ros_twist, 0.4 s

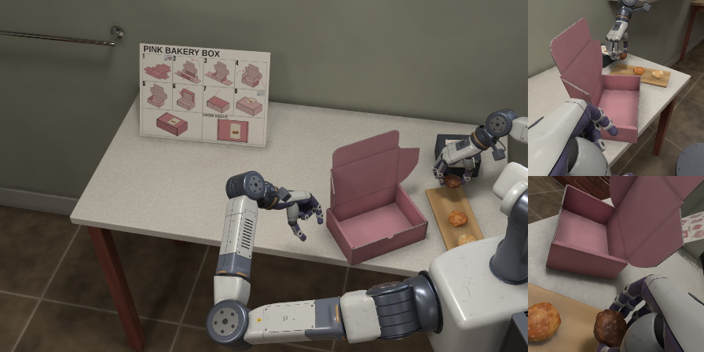R 583 -163 91, -7 2 -100, 32 95 0, 42, tips 17 17 124, 21 73 126, 4 75 125, -12 63 122, -27 67 109. L 436 289 196, -40 -30 -87, -60 80 0, 34, tips 15 -13 124, 15 -80 125, 7 -43 74, -10 -40 66, -21 -39 59. Camera -640 586 1540, 69 -12 -72, -22 -97 -5

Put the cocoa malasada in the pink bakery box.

right_twist: {linear: {x: 0.005, y: -0.001, z: 0.008}, angular: {x: 0.00, y: 0.00, z: 0.00}}
right_gripper: {position: 0.040}
right_thumb: {thumb_x: 0.000, thumb_y: 0.000, thumb_z: 0.000}
right_index: {index_x: 0.000, index_y: 0.000, index_z: 0.000}
right_middle: {middle_x: 0.000, middle_y: 0.000, middle_z: 0.000}
right_ring: {ring_x: 0.000, ring_y: 0.000, ring_z: 0.000}
right_little: {little_x: 0.000, little_y: 0.000, little_z: 0.000}
left_twist: {linear: {x: 0.000, y: 0.000, z: 0.000}, angular: {x: 0.00, y: 0.00, z: 0.00}}
left_gripper: {position: 0.034}
left_thumb: {thumb_x: 0.000, thumb_y: 0.000, thumb_z: 0.000}
left_index: {index_x: 0.000, index_y: 0.000, index_z: 0.000}
left_middle: {middle_x: 0.000, middle_y: 0.000, middle_z: 0.000}
left_ring: {ring_x: 0.000, ring_y: 0.000, ring_z: 0.000}
left_little: {little_x: 0.000, little_y: 0.000, little_z: 0.000}
